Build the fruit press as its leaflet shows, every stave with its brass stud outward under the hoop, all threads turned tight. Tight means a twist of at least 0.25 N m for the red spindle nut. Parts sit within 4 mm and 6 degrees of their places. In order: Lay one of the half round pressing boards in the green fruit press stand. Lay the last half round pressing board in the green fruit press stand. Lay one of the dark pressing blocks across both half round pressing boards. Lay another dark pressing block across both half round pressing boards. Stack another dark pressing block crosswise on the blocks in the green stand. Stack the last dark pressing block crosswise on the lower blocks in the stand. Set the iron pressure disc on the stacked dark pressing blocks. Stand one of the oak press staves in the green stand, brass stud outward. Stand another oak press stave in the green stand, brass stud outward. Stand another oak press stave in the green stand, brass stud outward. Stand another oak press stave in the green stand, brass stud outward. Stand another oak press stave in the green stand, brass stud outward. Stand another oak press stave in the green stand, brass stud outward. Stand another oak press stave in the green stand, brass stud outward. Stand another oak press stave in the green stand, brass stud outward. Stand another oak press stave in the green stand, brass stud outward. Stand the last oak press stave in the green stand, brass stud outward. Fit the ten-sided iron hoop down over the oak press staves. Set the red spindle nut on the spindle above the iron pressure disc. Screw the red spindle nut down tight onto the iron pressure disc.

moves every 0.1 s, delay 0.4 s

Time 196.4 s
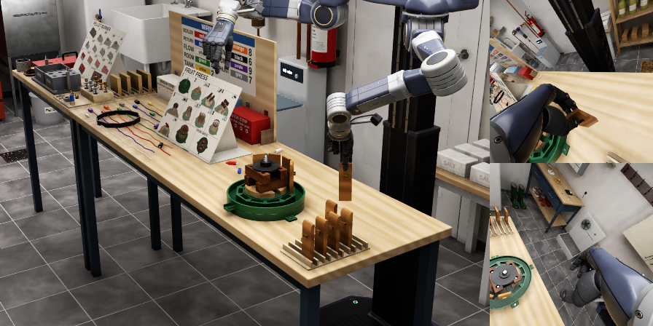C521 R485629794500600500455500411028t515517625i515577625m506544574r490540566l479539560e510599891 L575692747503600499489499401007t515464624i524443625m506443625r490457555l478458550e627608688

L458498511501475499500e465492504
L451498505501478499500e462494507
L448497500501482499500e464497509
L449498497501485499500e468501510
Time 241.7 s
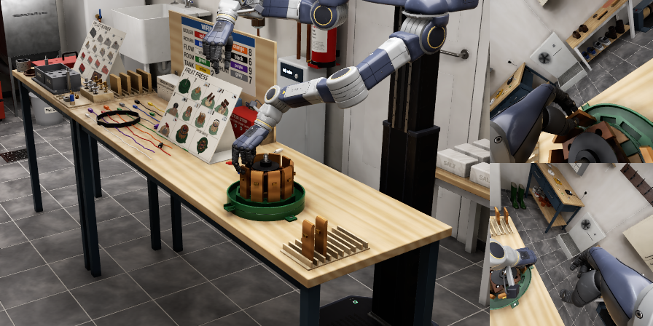C521 R485630794500600500455500411028t515517625i515577625m506544574r490540566l479539560e510599892 L501702766498600498584503554007t514464625i523442625m506442625r490457556l478458551e572627723

Lt501502500r500501502l500501501
Lr500502506l501502505
Lr500501504l500501504
Lr500503504l501502504
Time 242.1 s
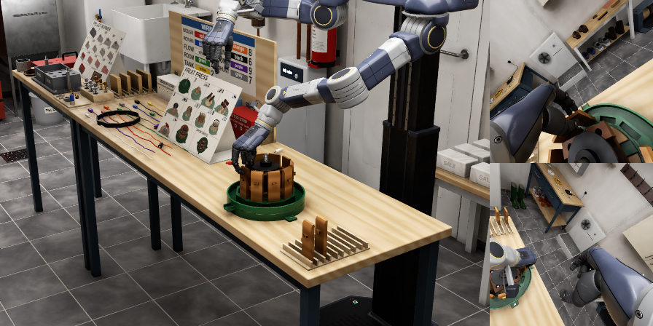C521 R485630794500600500455500411028t515517625i515577625m506544574r490540566l479539560e510599892 L501702766498600498584503554013t514467625i523439625m506439626r490457556l478458551e572627723

Lr500502504l501502503
Li501500500l501501503
hold
Lr500499502l500500501
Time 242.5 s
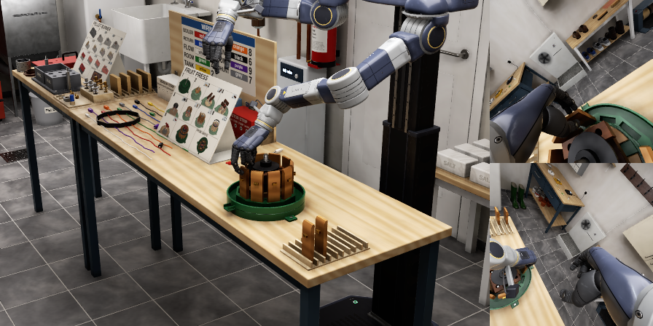C521 R485630794500600500455500411028t515517625i515577625m506544574r490540566l479539560e510599892 L501702766498600498584503554017t515469625i523437626m506437626r490459561l478460555e572627723

Ll500500501
L502495499l500500501
L502486499
L502477494
L503470483e505483483
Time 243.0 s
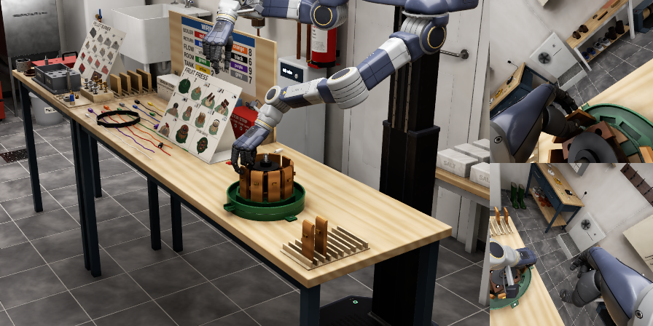C521 R485630794500600500455500411028t515517625i515577625m506544574r490540566l479539560e510599892 L501702766498600498584503554017t515469625i524437626m506437626r490460565l479461558e572627723

L505473469e512482475
L506485455e521489471
L507495448501500499500e527493470
L508499446e529493472
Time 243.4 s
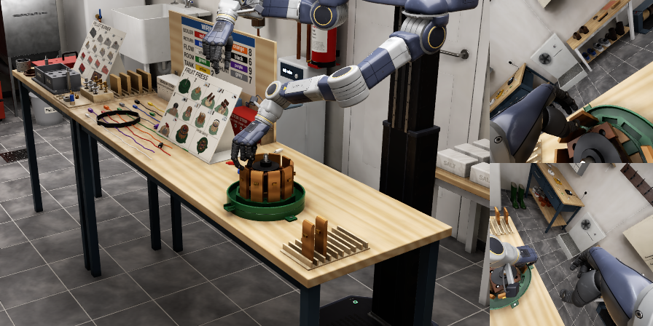C521 R484630794500600500455500411028t515517625i515577625m506544574r490540566l479539560e510599892 L501697765498600498584503554017t515469625i524437626m506437626r490460566l479461559e573625721

L510501446e529493475
L512502448e531495477
L516501449e533496479
L520501450501500500500e535495480
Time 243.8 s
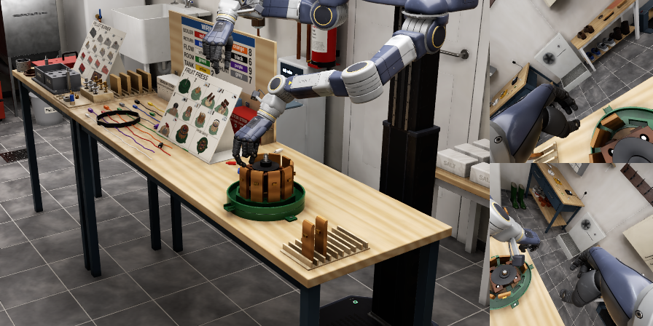C521 R485630794500600500455500411028t515517625i515577625m506544574r490540566l479539560e510599892 L503690747498600498584502554017t515469625i524437626m506437626r490460566l479461559e581619709

L525501452i500499500m500499500e536494482
L529502454e536493485
L533502457500501499500t500501500
L537501459
